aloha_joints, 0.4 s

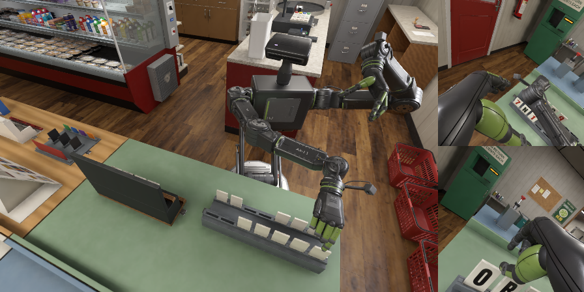R joints 98 -7 -90 44 27 -77 80, 735 -4 173, 52 -22 -83, 76 -32 56, 12, tips 15 28 125, 15 66 125, 6 43 74, -10 41 66, -21 40 59. L joints 119 53 -50 120 89 -99 127, 377 148 398, 41 -73 -55, -83 -55 10, 96, tips 15 12 123, 21 -106 124, 4 -106 125, -13 -107 122, -28 -104 102. Torso joints 309. Base. Camera 959 -305 787, -70 0 -71, 0 100 0
[2.079, 0.919, -0.876, 2.102, 1.552, -1.726, 2.210, 1.00, 0.015, 0.012, 0.123, 0.021, -0.106, 0.124, 0.004, -0.106, 0.125, -0.013, -0.107, 0.122, -0.028, -0.104, 0.102, 1.711, -0.127, -1.575, 0.763, 0.472, -1.339, 1.401, 0.12, 0.015, 0.028, 0.125, 0.015, 0.066, 0.125, 0.006, 0.043, 0.074, -0.010, 0.041, 0.066, -0.021, 0.040, 0.059, 0.309, 0.000, 0.000, 0.000]

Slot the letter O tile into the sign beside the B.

[2.080, 0.917, -0.876, 2.102, 1.552, -1.725, 2.211, 1.00, 0.015, 0.012, 0.123, 0.021, -0.106, 0.124, 0.004, -0.106, 0.125, -0.013, -0.107, 0.122, -0.028, -0.104, 0.102, 1.696, -0.180, -1.578, 0.675, 0.458, -1.299, 1.398, 0.13, 0.015, 0.028, 0.125, 0.015, 0.066, 0.125, 0.006, 0.044, 0.073, -0.010, 0.041, 0.066, -0.021, 0.040, 0.059, 0.309, 0.000, 0.000, 0.000]
